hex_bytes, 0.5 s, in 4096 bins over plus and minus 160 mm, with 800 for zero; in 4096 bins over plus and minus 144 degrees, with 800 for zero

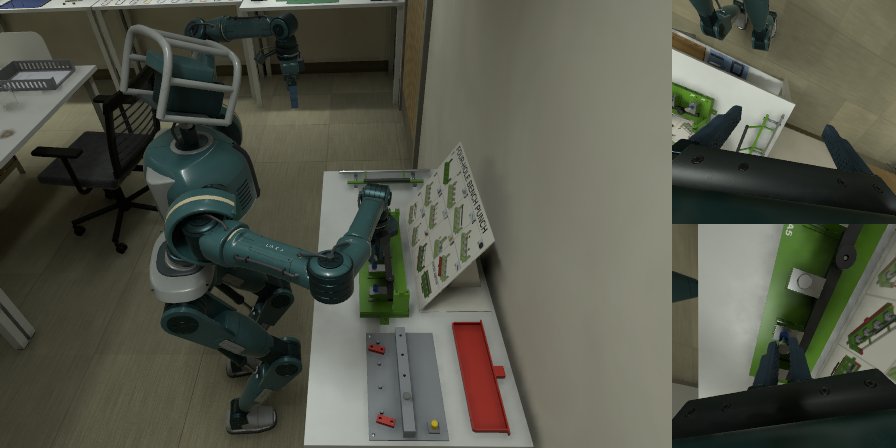R 69 906 863, 0 100 0, 88 0 48, 15. L -162 651 1318, 0 100 0, -19 0 98, 110. Base. Camera 1007, -3 67 74, 100 4 0

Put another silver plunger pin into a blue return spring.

8077FF88C800800800E7D800800800800800800000800800800
